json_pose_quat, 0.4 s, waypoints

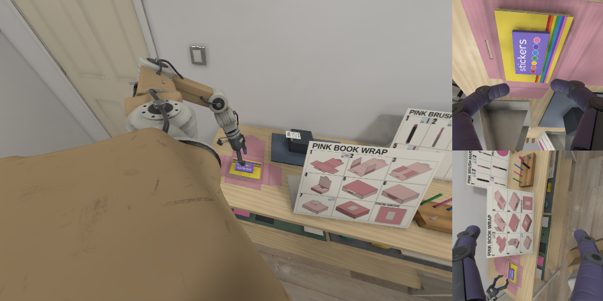R 407 -148 460, 62 30 -72, -40 -68 -62, 126, tips 0 -74 146, 0 74 147. L 296 479 84, 33 -23 -91, 49 87 -5, 52, tips 0 38 137, 0 -30 131. Base. Head 69 46. Camera 45 77 622, 25 65 -72, 93 -36 0
{"right": {"position": [0.407, -0.148, 0.460], "rotation": [0.261, -0.876, 0.306, -0.264], "gripper": 0.126, "thumb": [0.000, -0.074, 0.146], "index": [0.000, 0.074, 0.147]}, "left": {"position": [0.296, 0.479, 0.084], "rotation": [0.193, 0.243, 0.948, -0.073], "gripper": 0.052, "thumb": [0.000, 0.038, 0.137], "index": [0.000, -0.030, 0.131]}, "base": [0.000, 0.000, 0.000], "head": [1.200, 0.801]}

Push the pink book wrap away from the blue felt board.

{"right": {"position": [0.413, -0.141, 0.431], "rotation": [0.310, -0.741, 0.563, -0.193]}, "left": {"position": [0.304, 0.474, 0.162], "rotation": [0.121, -0.025, 0.978, -0.170], "gripper": 0.072, "thumb": [0.000, 0.045, 0.147], "index": [0.000, -0.045, 0.147]}}
